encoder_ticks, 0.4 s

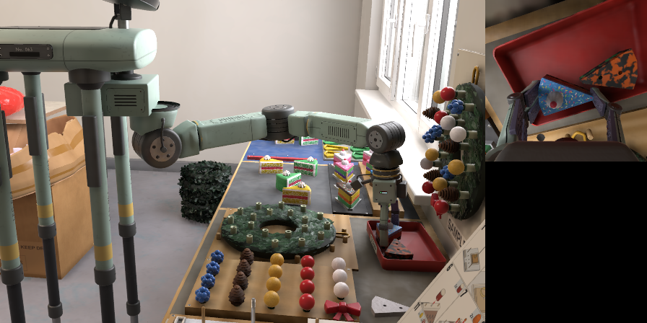R joints -25 95 87 82 88 88 149, 813 -175 28, 9 -5 -99, -43 -90 0, 83. Torso joints 543. Base. Camera 412 -1306 553, 3 96 -29, 100 -3 1
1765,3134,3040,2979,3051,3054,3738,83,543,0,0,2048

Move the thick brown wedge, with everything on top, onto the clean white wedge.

1764,3139,3036,2978,3046,3059,3739,77,543,0,0,2048
